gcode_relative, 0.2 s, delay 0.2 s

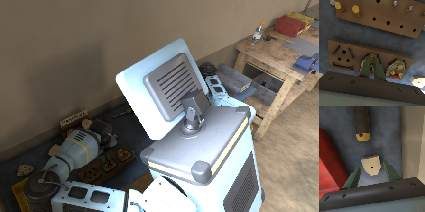R 570 -360 41, 0 0 -100, 98 -19 0, 64. L 439 134 59, 1 -1 -100, -18 -98 0, 12. Base. Camera -72 498 973, 40 -61 -68, -79 -61 7

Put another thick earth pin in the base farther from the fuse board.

T2 G91 G1 X0.1 Y0.0 Z-1.0 A0.0 B0.0 C0.0 S26.7
